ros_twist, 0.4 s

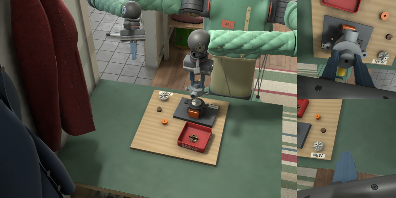R 574 -437 1002, 64 18 -74, 28 -96 0, 0. L 710 -125 1015, 0 0 -100, -14 -99 0, 29. Base. Camera 1878 28 2052, -69 -22 -69, -26 97 -5

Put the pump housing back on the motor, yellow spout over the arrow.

right_twist: {linear: {x: 0.000, y: 0.000, z: 0.000}, angular: {x: 0.00, y: 0.00, z: 0.00}}
right_gripper: {position: 0.000}
left_twist: {linear: {x: -0.001, y: 0.002, z: -0.044}, angular: {x: 0.00, y: 0.00, z: 0.00}}
left_gripper: {position: 0.022}
cmd_vel: {linear: {x: 0.000, y: 0.000}, angular: {z: 0.000}}
